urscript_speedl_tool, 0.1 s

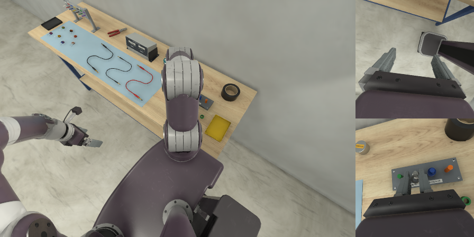R 96 805 583, 41 71 57, 81 1 -59, 24. L -385 647 220, 18 97 16, 83 -6 -56, 94. Camera 879, 0 90 44, 100 0 0

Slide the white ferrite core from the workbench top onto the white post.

speedl(in_tool([0.017, -0.001, 0.018, 0.00, 0.00, 0.00]), a=5) # right
rq_move(255) # right
speedl(in_tool([0.000, 0.000, 0.000, 0.00, 0.00, 0.00]), a=5) # left
rq_move(0) # left
